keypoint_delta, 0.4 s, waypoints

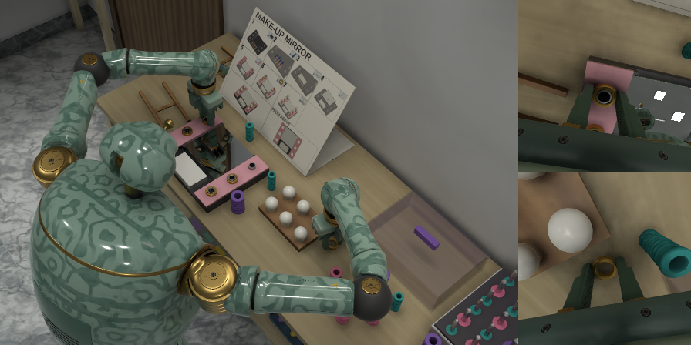R 194 1425 867, 0 100 -1, 92 0 39, 31. L -150 1387 1271, 0 100 -1, 61 -1 -79, 31. Base. Camera 1438, 0 79 61, 100 0 0

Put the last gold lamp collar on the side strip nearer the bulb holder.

R499470499509500506494499499 L500503499495499507505499493 B500500500
